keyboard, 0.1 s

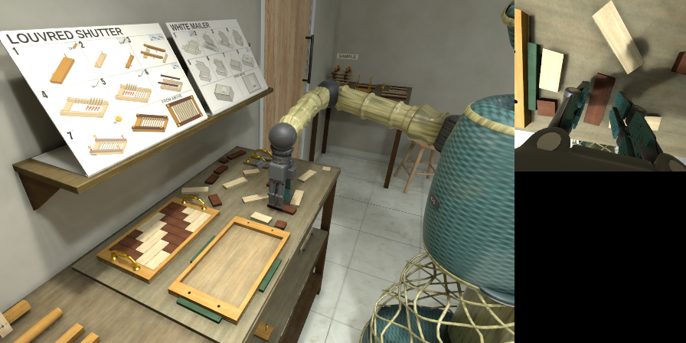R 81 581 886, 0 100 0, 51 0 86, 45. Camera 634, 0 47 88, 100 0 0

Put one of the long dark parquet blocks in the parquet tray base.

> f6 s1
